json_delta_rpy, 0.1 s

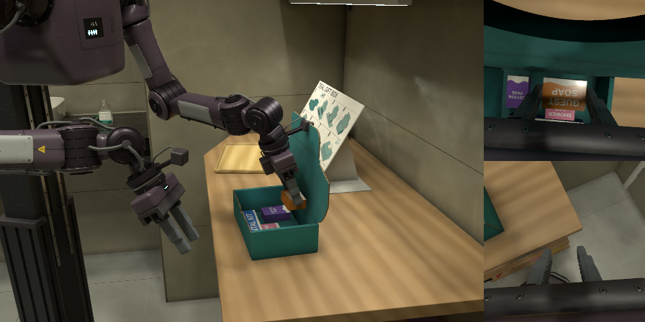R 372 -204 138, 51 -1 -86, 0 -100 1, 36. L 534 86 115, 30 13 -95, 40 -92 0, 61. Base. Camera 641 -886 556, -22 91 -34, 98 22 -3

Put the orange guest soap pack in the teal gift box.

{"left": {"position": {"x": -0.6, "y": -0.2, "z": -3.3}, "grip": 0.52}}
